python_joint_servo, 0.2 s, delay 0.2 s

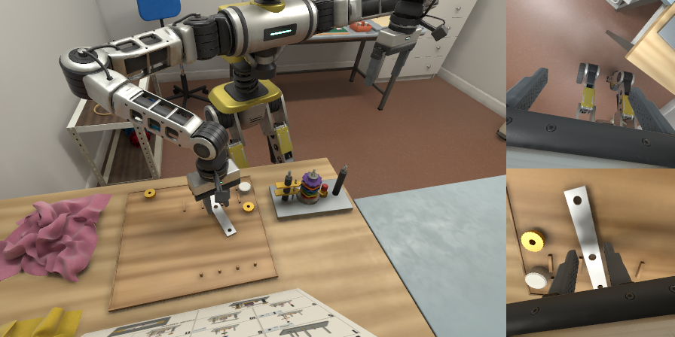R joints 95 78 -111 114 -96 75 39, 366 -360 43, 0 0 -100, -4 -100 0, 35. L joints 111 49 -87 116 111 -101 69, 362 178 256, 0 0 -100, 0 -100 0, 110. Torso joints 355. Base. Camera 741 -510 571, -59 40 -71, 54 84 2
right.servo_j([1.666, 1.358, -1.945, 1.987, -1.667, 1.307, 0.680])
right.gripper.move(0.035)
left.servo_j([1.933, 0.860, -1.515, 2.028, 1.935, -1.756, 1.211])
left.gripper.move(0.110)
torso.move(0.355)
base.move(0.000, 0.000, 0.000)

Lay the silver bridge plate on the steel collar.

right.servo_j([1.648, 1.351, -1.951, 1.984, -1.682, 1.286, 0.684])
left.servo_j([1.934, 0.860, -1.515, 2.028, 1.935, -1.757, 1.211])
